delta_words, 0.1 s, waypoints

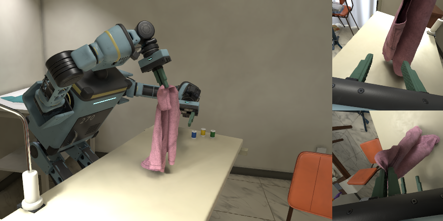R 3 183 999, 42 88 -21, -77 47 43, 5. L 87 362 1121, -25 45 -86, -96 -1 27, 60. Base. Camera 1303, 1 27 96, 100 -5 0

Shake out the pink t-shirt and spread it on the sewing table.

R right 0 tipaway 0 close 5 L right 1 near 7 tipnear 3 cw 1 B500500500
